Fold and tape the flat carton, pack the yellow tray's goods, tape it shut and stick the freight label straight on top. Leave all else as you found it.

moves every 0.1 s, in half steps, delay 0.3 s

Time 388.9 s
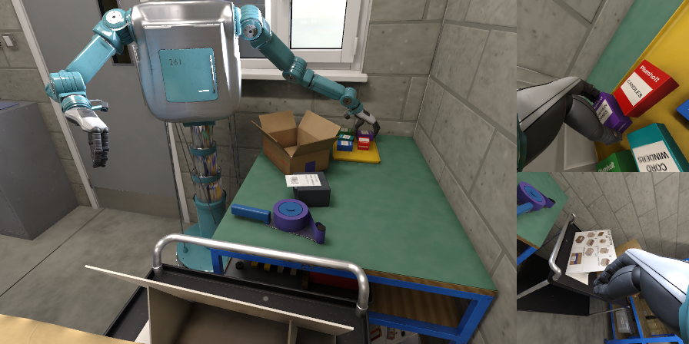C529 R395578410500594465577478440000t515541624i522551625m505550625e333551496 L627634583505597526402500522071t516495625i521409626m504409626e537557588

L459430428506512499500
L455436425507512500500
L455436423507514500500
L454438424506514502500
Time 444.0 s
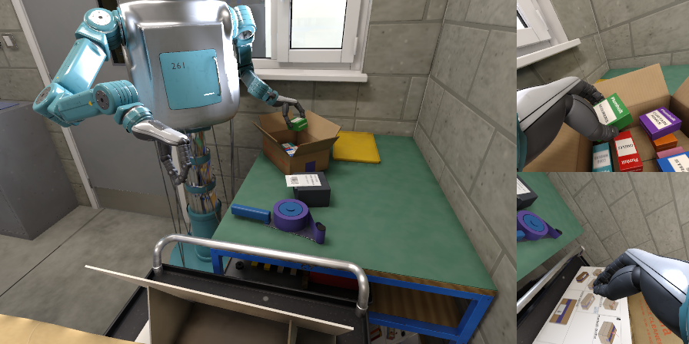C529 R452578387513594468594478474000t515541624i522551625m505550625e361551442 L537605547534590473417516447048t514485625i521422625m504422625e479556616

L497506490506510513500
L500504496501504506500
hold
hold
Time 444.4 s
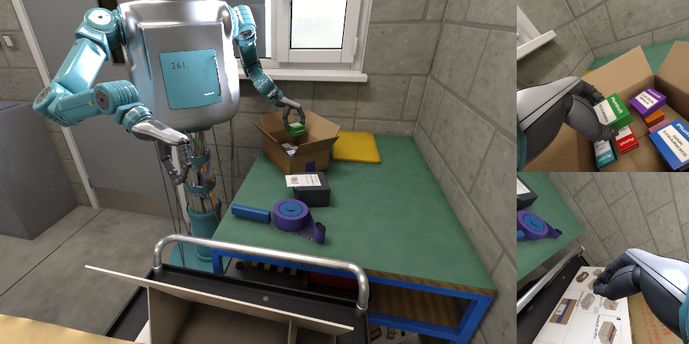C529 R452578387513594468594478474000t515541624i522551625m505550625e361551442 L535609544513596476409502460048t514485625i521422626m504422625e489555616

hold
L502514499500502500500
L501530497
L502552496500502500500e499512491
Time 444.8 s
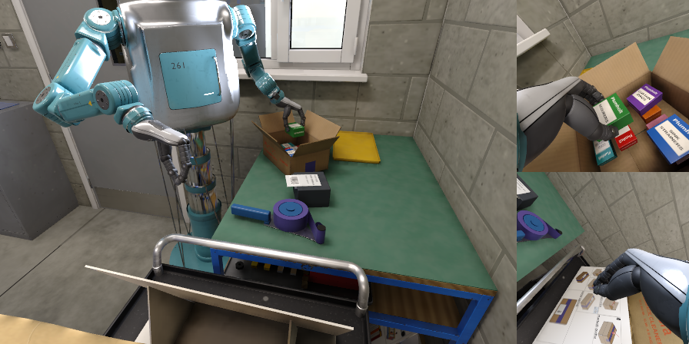C529 R452578387513594468594478474000t515541624i522551625m505550625e361551442 L535609543510597476408500461048t514485625i521422626m504422625e490555616

L501564497e499516487
L501560497e497514488
L499546498
L498530501
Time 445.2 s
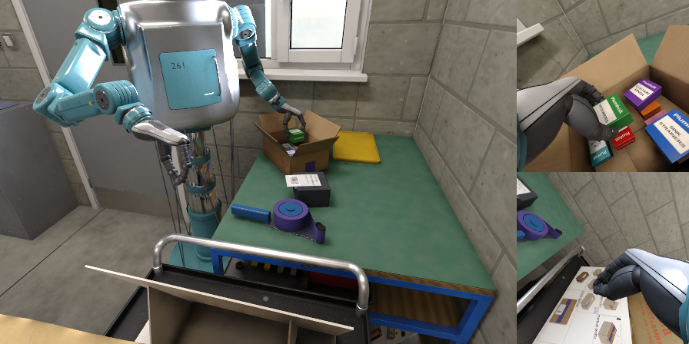C529 R452578387513594468594478474000t515541624i522551625m505550625e361551442 L535618543510597476407500463048t514485625i521422626m504422625e490557615

L498520501
L500510500
hold
hold
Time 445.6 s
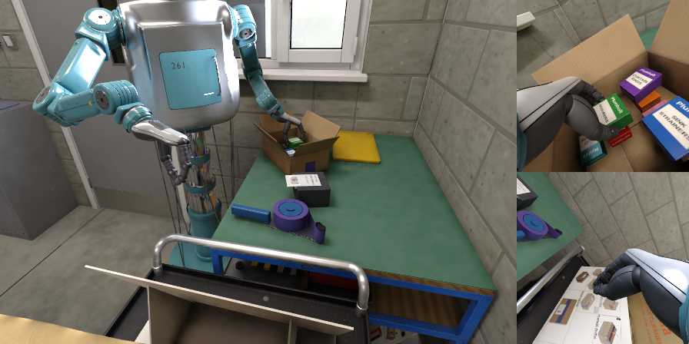C529 R452578387513594468594478474000t515541624i522551625m505550625e361550442 L535626543510597476407500463048t514485625i521422626m504422625e489559613

hold
Lt501491499i500505499m500503499
Lt501500500i500501500m500501500
Lt500501500i500499500m500499500
Lt500501500i500498500m500498500
Lt500501500i500498500m500497500
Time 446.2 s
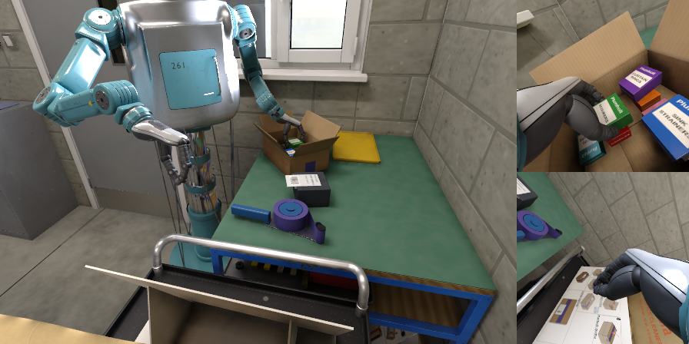C529 R452578387513594468594478474000t515541624i522551625m505550625e361550442 L535627543510597476407500463049t514486625i521422625m504421625e488560612

Lt500502500i500497500m500497500
Lt500506500i500494500m500495500
Lt500505500i500495500
Lt500503500
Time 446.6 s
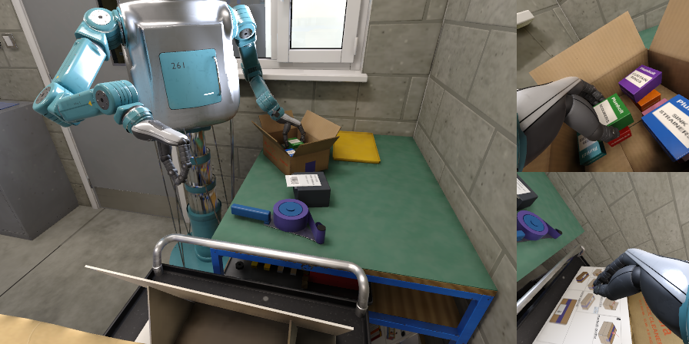C529 R452578387513594468594478474000t515541624i522551625m505550625e361550442 L535627543510597476407500463054t515488625i521419625m504419625e488560613

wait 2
Lt501499500
L500492500
L500478500
L501458497
L498434489502500499500e510494505
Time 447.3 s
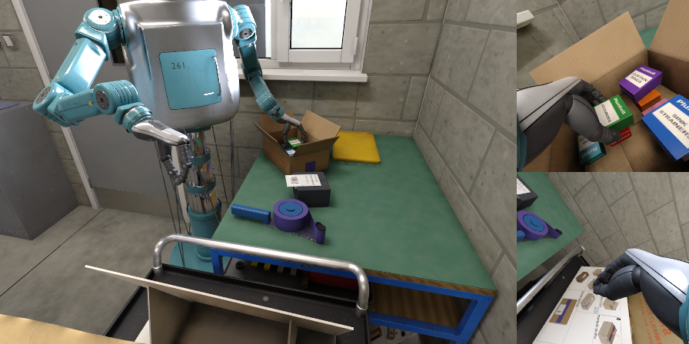C529 R452578387513594468594478474000t515541624i522551625m505550625e361550442 L535627543510597476407500463063t515493625i521414626m504415625e488560613

L495428473503498493500e512512488
L490440448504498491500e507542458
L485454425503500486500e505562431
L486462411504504484500e508566416
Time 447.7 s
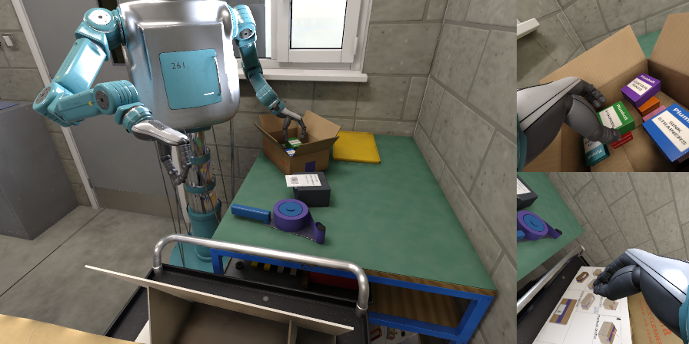C529 R452578387513594468594478474000t515541624i522551625m505550625e361551442 L535618542510597476407500463063t515492625i521414626m504415625e489558614

L488466407503510482500e512556416
L490468410502516485500e516544422
L493472427500516488500e515530440
L497478448499512491500e511516461
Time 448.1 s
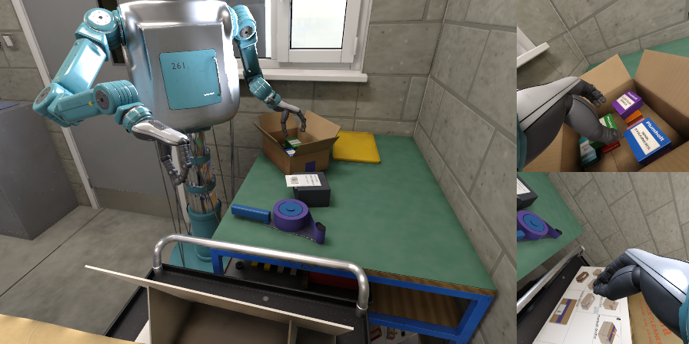C529 R452578387513594468594478474000t515541624i522551625m505550625e361551442 L532608528519596479408510463063t515492625i521414626m504415625e491569601

L497488472499508494500e506506480
L498494489499504498500
hold
hold
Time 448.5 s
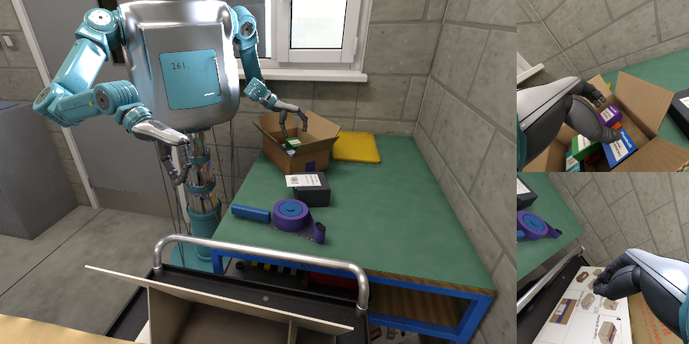C529 R452578387513594468594478474000t515541624i522551625m505550625e361551442 L531601512526594477406520472063t515492625i521414626m504415625e494576588

L500502500
hold
L499500498
L501500497 B500500502
L500500496500502500500 B500500503
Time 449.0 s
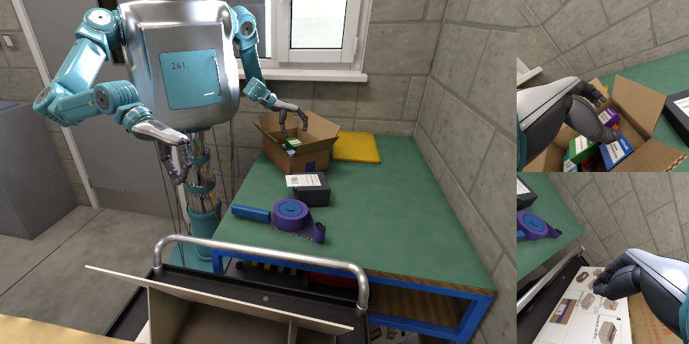C529 R452578387513594468594478474000t515541624i522551625m505550625e361551442 L531601511527593477406520474063t515492625i521414626m504415625e494576587

L500500496 B500499503
L500500496500502500500 B500499504
L499500494500502500500 B500499505
L499500491500502500500 B500499505
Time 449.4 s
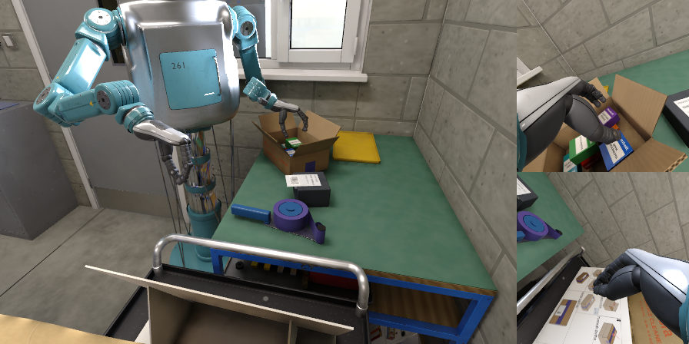C529 R453578387514594468594478475000t515541624i522551625m505550625e361551442 L531601511527594477406520474063t515492625i521414626m504415625e494577587

L499500491500502500500 B500499506
L499500491500504500500 B500499507
L499500489 B500499508
L499500487500504500500 B500499509
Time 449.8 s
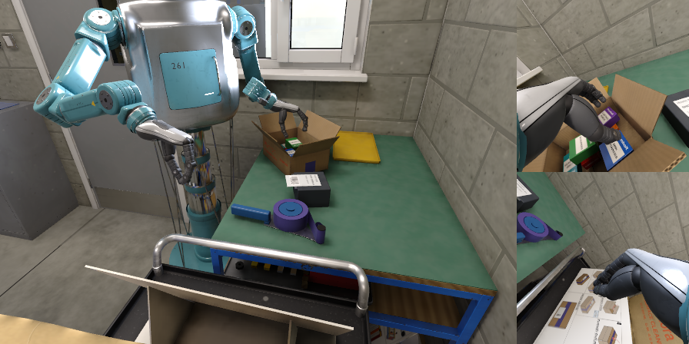C529 R454578387514594468595478476000t515541624i522551625m505550625e362551441 L531601510527594477406520474063t515492625i521414626m504415625e493577587

L499500487500504500500 B500499509
L500500487500504500500 B500498510
L500500487500504500500 B500498511
L499500485500504500500 B500498512
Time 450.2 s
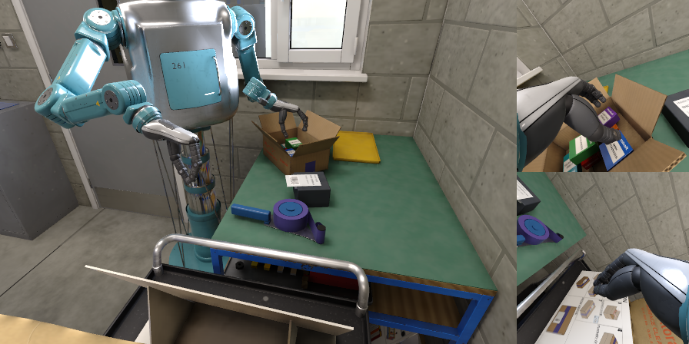C529 R458578388515594469595478478000t515541624i522551625m505550625e364551439 L531601511527594477406520474063t515492625i521414626m504415625e492577587

L498500483500506500500 B500498512
L497500481500506500500 B500498513
L499500480500506500500 B500498513
L499500480500506500500 B500498514
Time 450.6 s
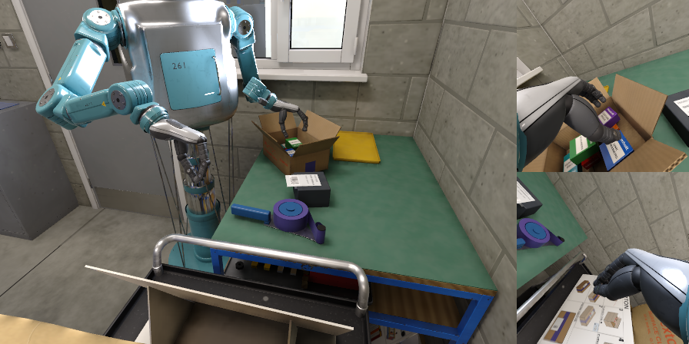C529 R462578389516594469596478482000t515541624i522551625m505550625e367551437 L531601511527594477406521474063t515492625i521414626m504415625e490578587

L500500480500506500500 B500498515
L499500478498506501500 B500498516
L499500478498506501500 B500497516
L497500477500508500500e512502488 B500497517
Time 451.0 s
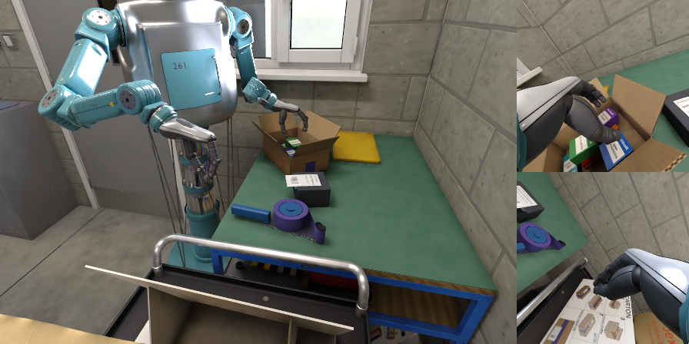C529 R467578390517594470596478486000t515541624i522551625m505550625e370551434 L531601511527594477406521474063t515492625i521414626m504415625e488579586

L496500476500508500500 B500497517
L499500475500508500500 B500497518
L499500475500508500500 B500497518
L497500474500508500500 B500497519
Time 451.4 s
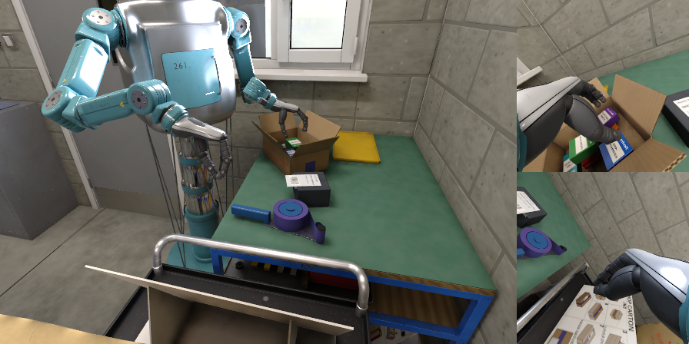C529 R474578392519594471597478491000t515541624i522551625m505550625e374551431 L531601511527594477406520474063t515492625i521414626m504415625e486579586

L497500473500508500500 B500497520
L497500473500508500500 B500497520
L497500471500508500500 B500497520
L498500471500510500500 B500497521
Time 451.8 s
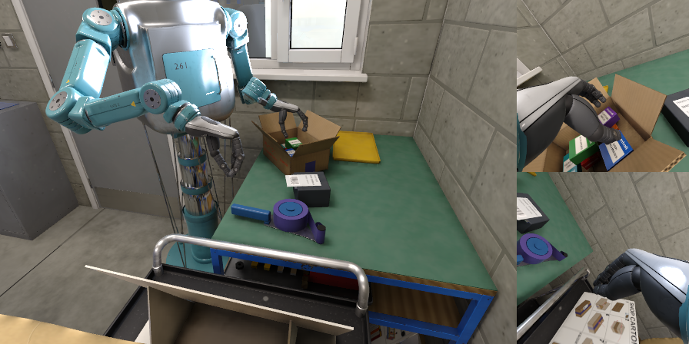C529 R481578394520594472597478496000t515541624i522551625m505550625e379551428 L531601511526594477406520474063t515492625i521414626m504415625e484580586

L498500469500510500500 B500496522
L498500469500510500500 B500496522
L497500470500508500500 B500497522
L497498470500508500500 B501497522
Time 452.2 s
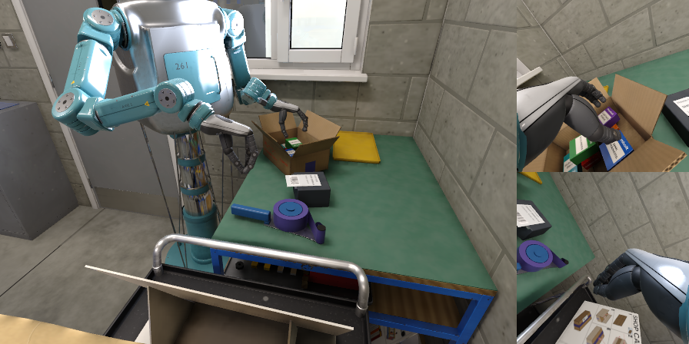C529 R489578397522594473597478502000t515541624i522551625m505550625e385551424 L531601511527594477406521475063t515492625i521414626m504415625e481581585

L498500470498510500500e513500485 B501496523
L498500468498510500500e514498487 B500496524
L496500468500510500500 B500496524
L497498468500510500500 B500496524
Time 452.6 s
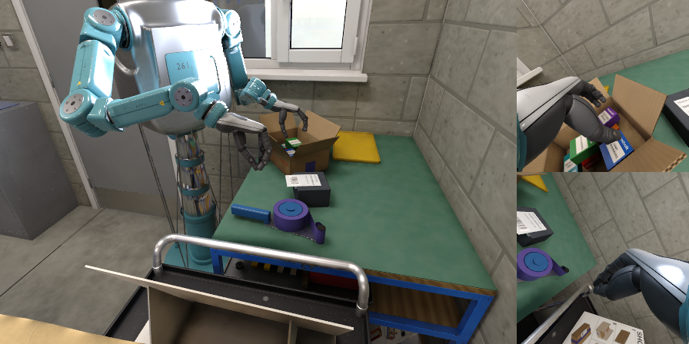C529 R497578401524594475597478509000t515541624i522551625m505550625e392551421 L531601511527594477406520474063t515492625i521414626m504415625e478581584

L498500468500510500500 B500496524
L498500466500510500500 B500497524
L497500466500510500500 B500496524
L497500466500510500500 B500496525
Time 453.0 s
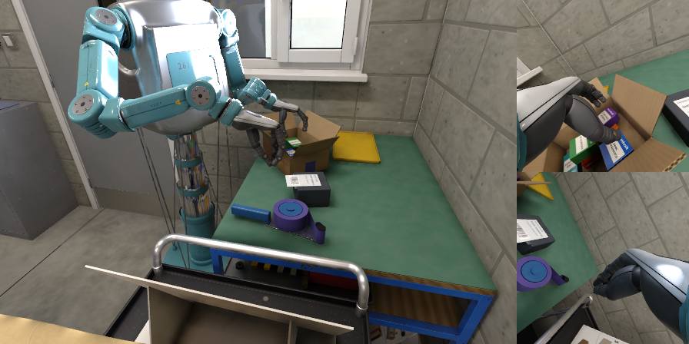C529 R505578406525594477596478516000t515541624i522551625m505550625e399551418 L531601511527594477406520474063t515492625i521414626m504415625e475581583

L496500464498512500500 B500496525
L497500466498512500500 B500496525
L497500468500510500500 B500496525
L498500466500510500500 B500496525
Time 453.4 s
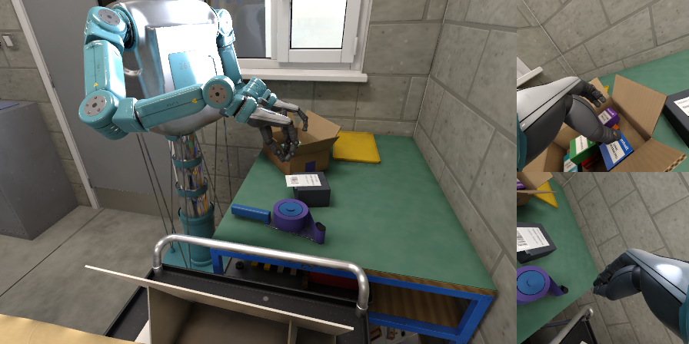C529 R513578412527594479595478523000t515541624i522551625m505550625e406551416 L531601511527594477406521474063t515492625i521414626m504415625e472581582

L497500464500510500500e514498484 B500496525
L497498466500510500500 B500496525
L498500466500512500500 B500496525
L497500466500512500500 B500496525
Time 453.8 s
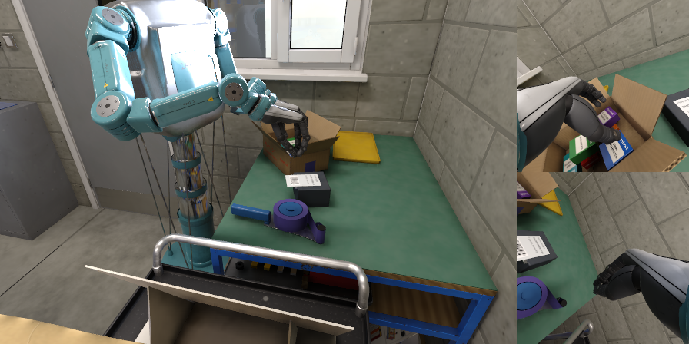C529 R521578418529594481593478530000t515541624i522551625m505550625e414551414 L531601511526594477406520474063t515492625i521414626m504415625e468581581

L497500466500510500500 B500496525
L496500465500510500500 B500496525
L497500465498510500500 B500496525
L497500465498510500500 B501496525
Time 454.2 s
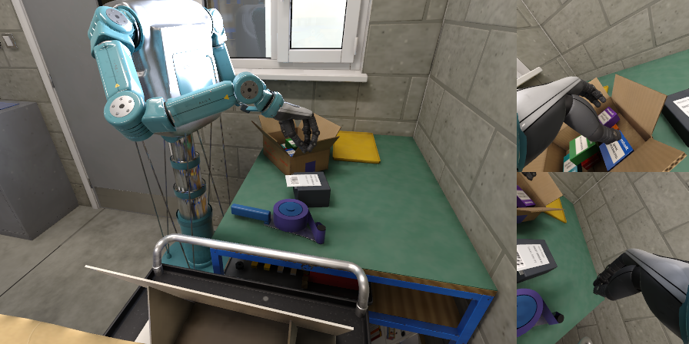C529 R528578425530594483590478537000t515541624i522551625m505550625e422551412 L531601511526594477406520474063t515492625i521414626m504415625e466581580

L498500467500510500500 B501496525
L498500467500512500500 B500496525
L497500467500512500500 B500496525
L496498466500510500500 B500496524
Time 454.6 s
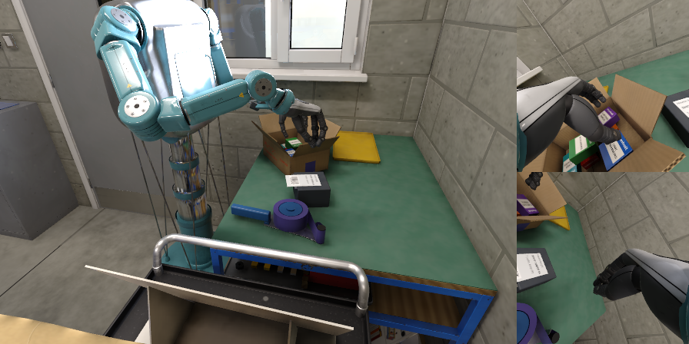C529 R535578432531594485587478544000t515541624i522551625m505550625e430551412 L531601510527593476406520474063t515492625i521414626m504415625e462581579

L498500467500510500500e512496486 B500497524
L499500466500510500500e513496489 B500497523
L498500470500510500500 B500496523
L497500470500510500500 B500496523
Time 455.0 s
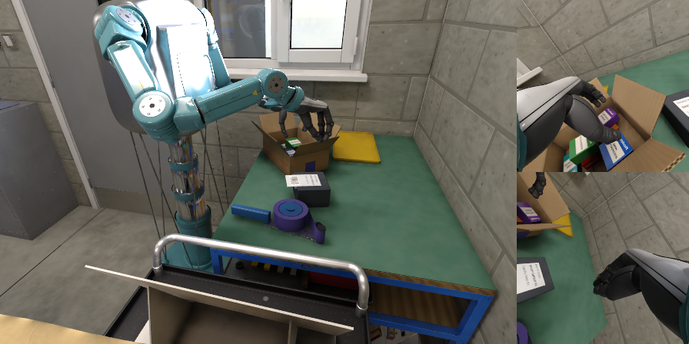C529 R541578440532594488583478551000t515541624i522551625m505550625e438551412 L531601510527594477406520474063t515492625i521414626m504415625e459580577

L496500467500508500500 B500496523
L496500469500508500500 B500497522
L498500471498510499500 B500497522
L498500471498510499500 B500497522
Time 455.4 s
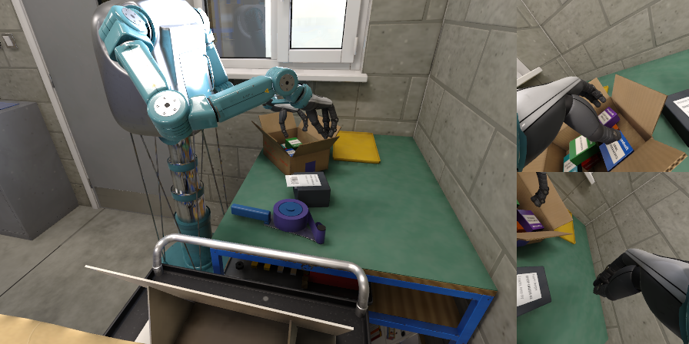C529 R547578448533594490579478556000t515541624i522551625m505550625e446551412 L531601511527594477406521474063t515492625i521414626m504415625e457579576

L497500471500508500500 B500496521
L497498471500508500500 B500496520
L499500473500508500500 B500497520
L498500475500508500500 B500497520
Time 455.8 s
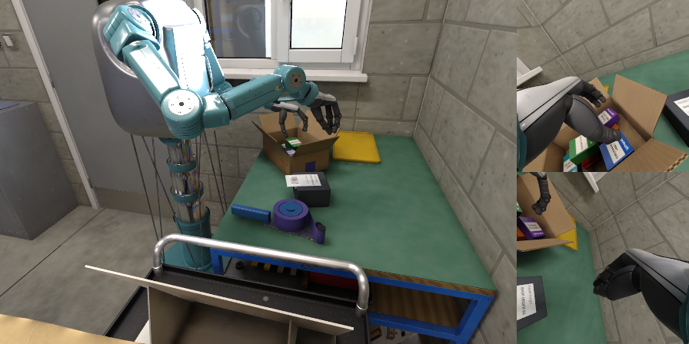C529 R551578456534594492575478562000t515541624i522551625m505550625e453551413 L531601511527593477406521474063t515492625i521414626m504415625e454579575

L499500475500508500500 B500497519
L497500474500508500500 B500497519
L498500474500508500500e512496495 B500497518
L497500476500508500500 B500497517
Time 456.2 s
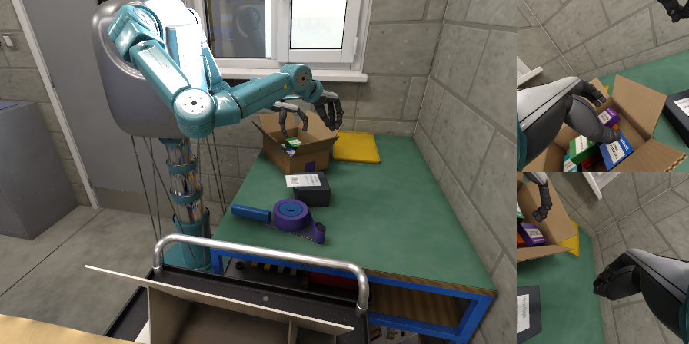C529 R555578463534594494572478566000t515541624i522551625m505550625e459551414 L531601511527593477406521474063t515492625i521414626m504415625e452578573

L498500478500508500500 B500497517
L499500478500506500500 B500498517
L499500478500506500500 B500498516
L499500478500506500500 B500498515
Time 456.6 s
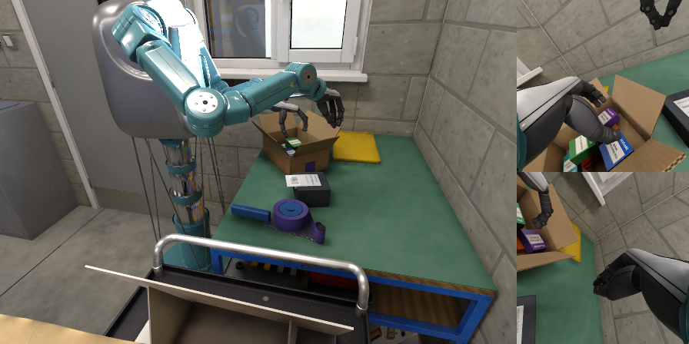C529 R557578469534594496568478570000t515541624i522551625m505550625e465551416 L531601511527594477406521474063t515492625i521414626m504415625e451578572

L498500480500506500500 B500497514
L497500482500506500500 B500498513
L498500482499506502500 B500498513
L499500483499506502500 B500498513
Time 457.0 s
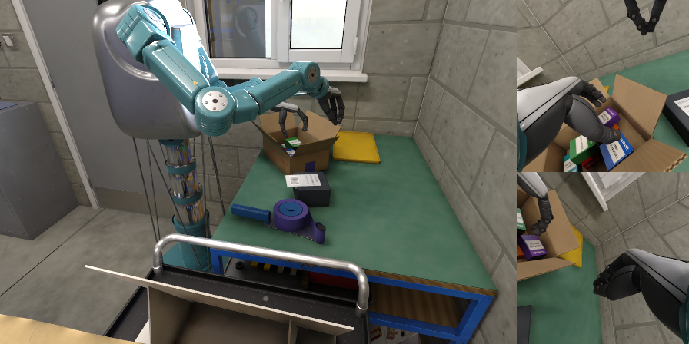C529 R559578475534594498564478573000t515541624i522551625m505550625e470551418 L531601511527594477406521474063t515492625i521414626m504415625e449577571

L499500484498504499500 B500498512
L499500484500504500500 B501498511
L498500486500504500500 B500498510
L501500488500504500500 B500499509
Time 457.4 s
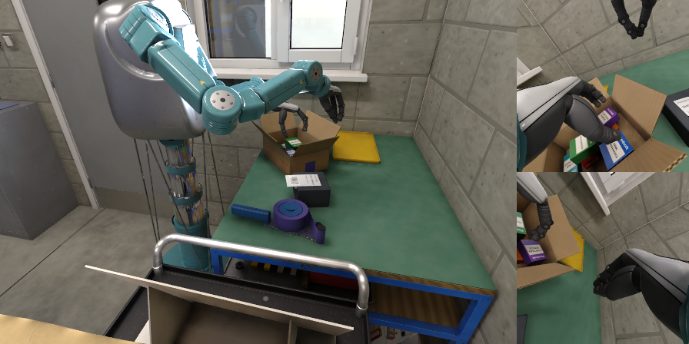C529 R561578480535594499561478576000t515541624i522551625m505550625e474551419 L531601511526594477406520474063t515492625i521414626m504415625e448576570

L498500489500504500500 B500499508
L498498489500504500500 B500499508
L500500490 B500499508
L500500490500502500500 B500499507
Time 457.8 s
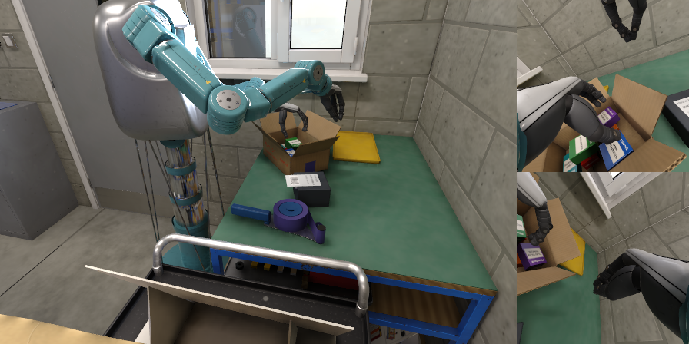C529 R562578484535594501559478577000t515541624i522551625m505550625e477551420 L531601511526594477406520474063t515492625i521414626m504415625e446576569

L501500493500502500500 B500499505
L499500494500502500500 B500499504
L499500494500502500500 B500499504
B500499504
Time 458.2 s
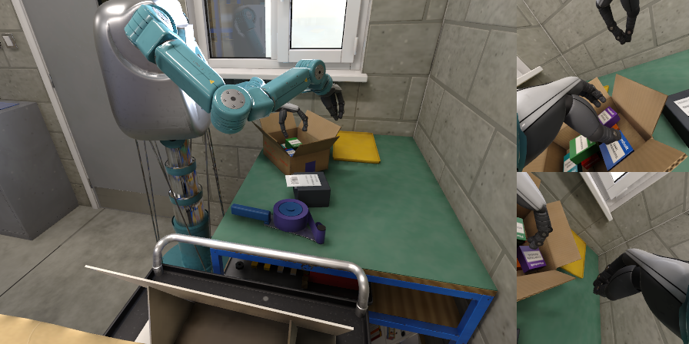C529 R563578487534594501557478579000t515541624i522551625m505550625e479551421 L531601511526594477406520474063t515492625i521414626m504415625e446576568

L500500497
L500500497500502500500 B500500501
hold
hold
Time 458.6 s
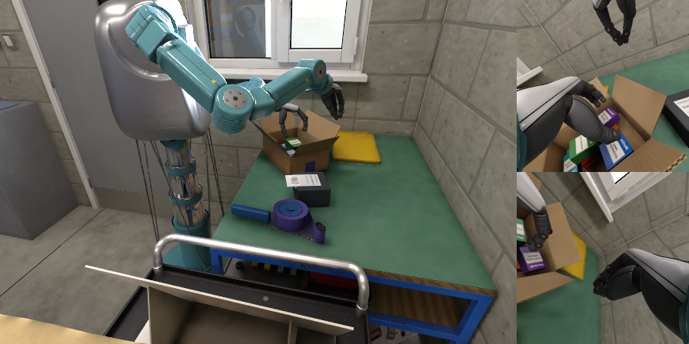C529 R563578488534594502557478579000t515541624i522551625m505550625e480551422 L531601511526594477406520474063t515492625i521414626m504415625e445576568

hold
B500499504
B500498515
B499495531
B499493546
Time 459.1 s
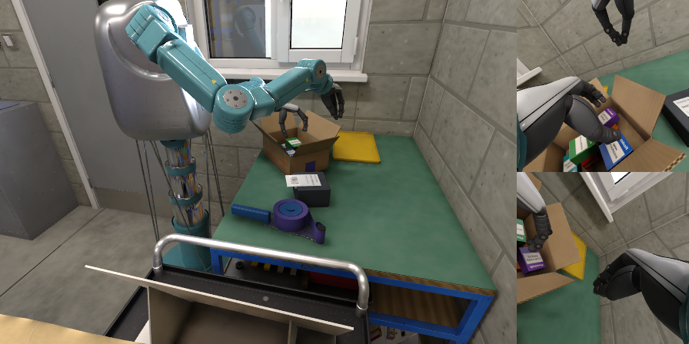C529 R563578488534594502556478579000t515541624i522551625m505550625e481551422 L531601511526594477405520474063t515492625i521414626m504415625e445576568

B499491558
B499490566
B499489569
B499489567
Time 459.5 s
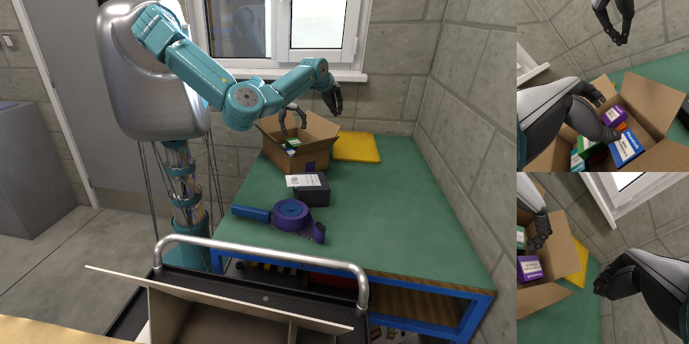C529 R565578499534594505549478584000t515541624i522551625m505550625e488551426 L531601519528594479408520466063t515492625i521414626m504415625e441576569

B499490561
B500492551
B500495537
B500497522
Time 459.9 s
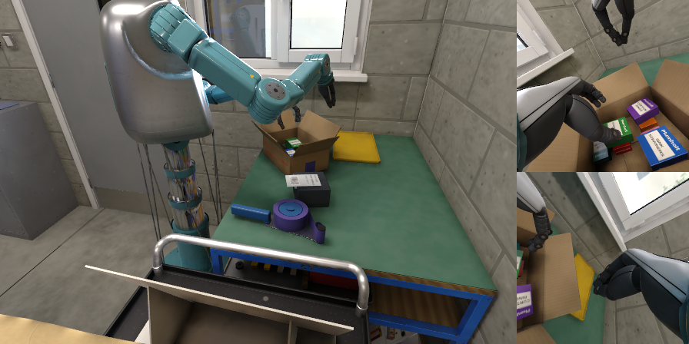C529 R565578526533594511531478592000t515541624i522551625m505550625e505551439 L528601538532594485417520448063t515492625i521414626m504415625e429576569

hold
hold
hold
hold
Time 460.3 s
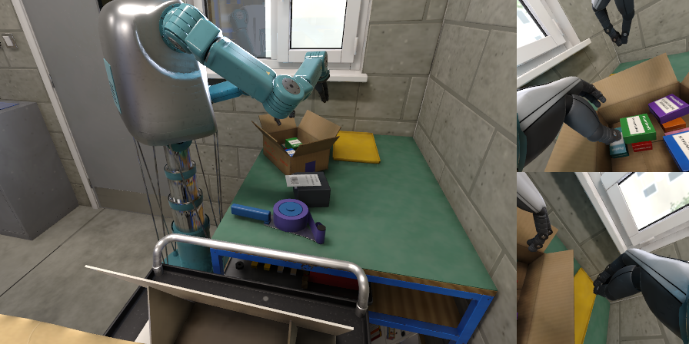C529 R563578542531594515520478595000t515541624i522551625m505550625e514551448 L525601549533594489423520439063t515492625i521414626m504415625e423576568

hold
R501498493502502504500t501502499i499498499m500501500 L498494501502506499500t500505500i500495500m500494500
R502498486504506507500t501496499i500505500m499507500 L496488505501512497500t500511500i500489500m500489500e497496533
R502496474509510513500t500488500i501514501m500513501 L493482508503522496500t500516500i500485500m500485500e496492561
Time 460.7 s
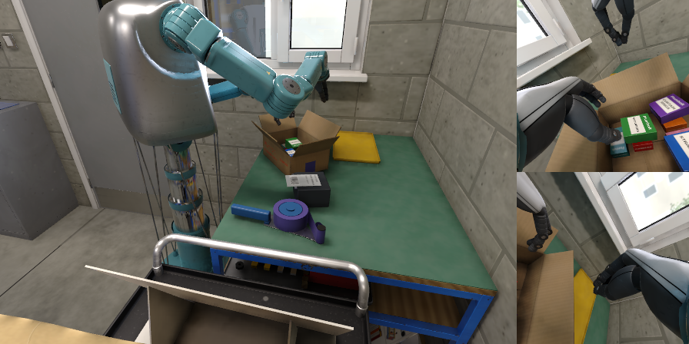C529 R563578542531594515520478595000t515541624i522551625m505550625e514551448 L524601549533594489424520439063t515492625i521414626m504415625e423576568

R504494464512514519500t500484500i501518500m500517500 L489476513504530495500t500516498i500488500m500485500e490492568
R503496458514516522500i500514500m500513500 L487472514505534493500i500491498e485490566
R502496456517516523500 L487470514505536493500t500504499
R503500453517516523500 L487472514505538493500
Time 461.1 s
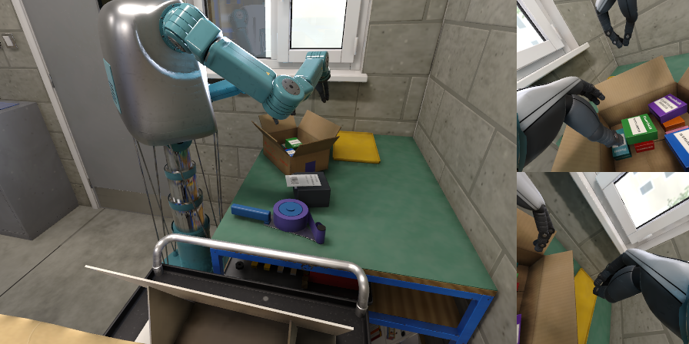C529 R563577539527595517525476594004t515537624i522555626m504556625e513551445 L524599550534593487419522446084t515503625i521403626m504404626e422575574

R503502453515516524500 L487476514503538494500e483484558
R504506455515516524500 L488480515504538495500e485480558
R504508455515518524500 L488482515505538493500
R504512455515518524500 L488484515505538493500
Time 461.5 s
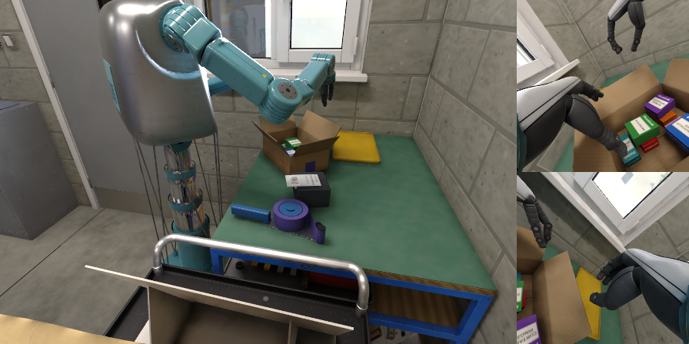C529 R563577530513596526540471587029t515524624i522569626m504569625e510551437 L521593553535592483409529470096t515512623i521397625m504394626e419572588

R503514453517516523500 L487488514505538493500
R503518453517516523500 L489490513505538493500
R503518453515518524500 L489492513504538495500
R504518455515518524500 L488490515504538495500
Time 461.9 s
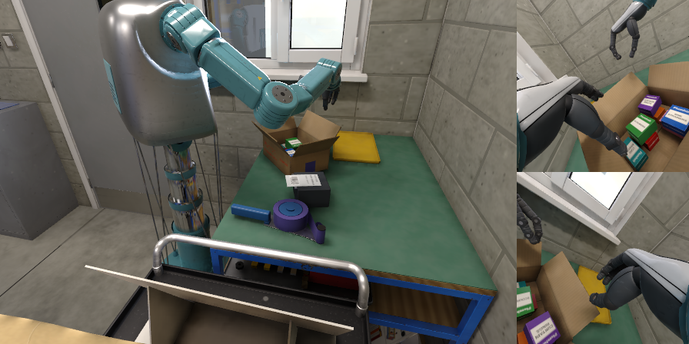C529 R563578521501594535556470578030t515524624i522569626m504569625e507551429 L518589555533591477406534497096t515512623i521397625m504394626e416567600

R502518456515516524500 L488490515503538494500
R501520454515516524500 L488492515503538494500
R503522453514516522500 L490492514506538495500
R503522453516516521500 L490494514506536495500
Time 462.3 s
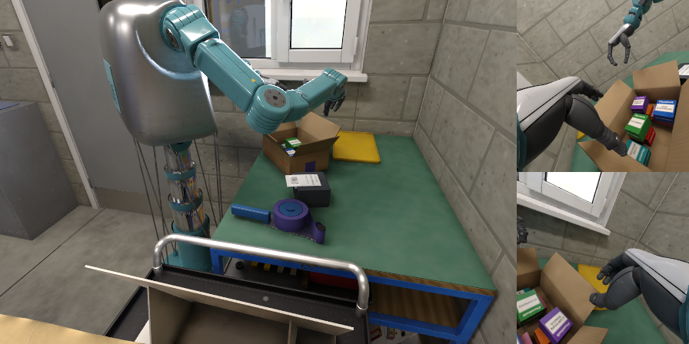C529 R563582511490588546570473566030t515524624i522569626m504569625e502552421 L515587558530591472411537524096t515512623i521397625m504394626e416557613

R501526454517516523500 L490496514503536494500
R499528455515518524500 L487500514503538494500
R501532454515518524500 L488502511505540493500
R501536454515516524500 L487506509505540493500
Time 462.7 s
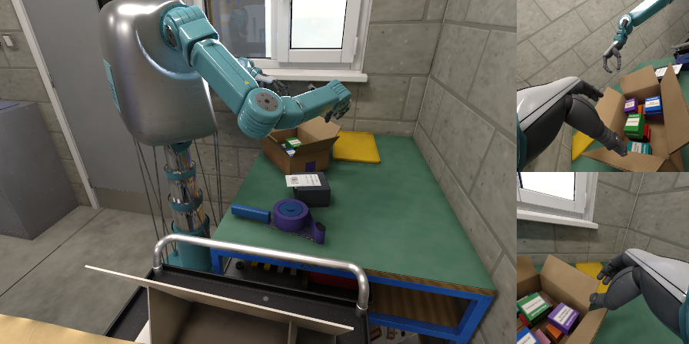C529 R563586502482580558581479555030t515524624i522569626m504569625e497552416 L513585561527591468422540549096t515512623i521397625m504394626e418545621

R502540456515516524500 L488508511505538493500
R500538457514516522500 L489510513506536495500
R499536460513514520500 L490512512506534495500
R499530469510512515500 L493508508504526495500
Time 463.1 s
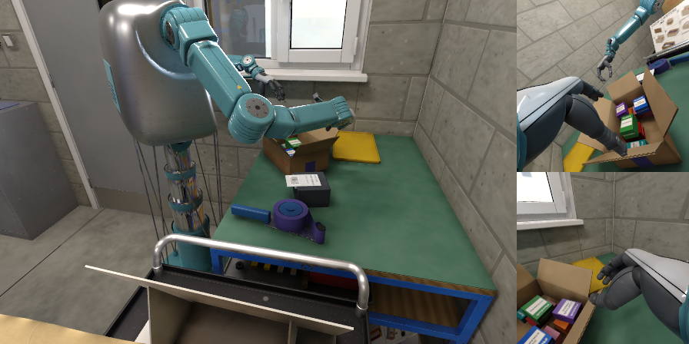C529 R563592493477569569590488542030t515524624i522569626m504569625e491555413 L510585564522591464441541569096t515512623i521397625m504394626e420546619

R501520481507508510500 L496506505503518496500
R500510491503504505500 L497502504
hold
hold
